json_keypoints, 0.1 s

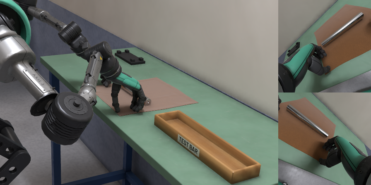R 451 -170 875, 0 0 -100, 100 0 0, 39, tips 14 20 125, 21 74 125, 4 74 125, -12 75 122, -28 77 109. L 458 57 875, 0 0 -100, -100 0 0, 39, tips 14 -19 124, 22 -74 125, 4 -74 125, -13 -75 122, -27 -77 109. Base. Camera -148 -1313 1427, 46 81 -36, 88 -48 5
{"right": {"points": [451.3, -169.9, 994.9, 421.7, -169.9, 874.9, 480.7, -169.9, 874.9], "thumb": [14.4, 19.9, 124.5], "index": [21.2, 74.0, 125.2], "middle": [4.2, 73.9, 125.2], "ring": [-12.4, 75.3, 121.8], "little": [-27.6, 77.1, 109.1]}, "left": {"points": [458.2, 57.1, 994.8, 428.1, 56.5, 874.9, 487.6, 56.8, 874.8], "thumb": [14.4, -19.5, 124.0], "index": [21.5, -74.0, 124.8], "middle": [4.2, -74.0, 124.9], "ring": [-12.8, -75.1, 122.0], "little": [-27.3, -77.0, 109.2]}, "base": [0.0, 0.0, 0.000]}

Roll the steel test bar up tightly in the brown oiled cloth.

{"right": {"points": [452.9, -170.1, 990.6, 426.5, -170.0, 870.9, 476.9, -169.9, 870.3], "thumb": [15.4, 25.0, 124.5], "index": [21.2, 70.0, 125.2], "middle": [4.1, 68.9, 125.2], "ring": [-12.4, 70.3, 121.7], "little": [-27.6, 72.1, 109.1]}, "left": {"points": [459.0, 56.9, 990.5, 432.2, 56.5, 870.6, 484.8, 56.7, 870.4], "thumb": [15.4, -23.5, 124.0], "index": [20.5, -71.0, 124.8], "middle": [4.2, -70.0, 124.9], "ring": [-12.8, -69.1, 122.0], "little": [-27.3, -72.0, 109.2]}}
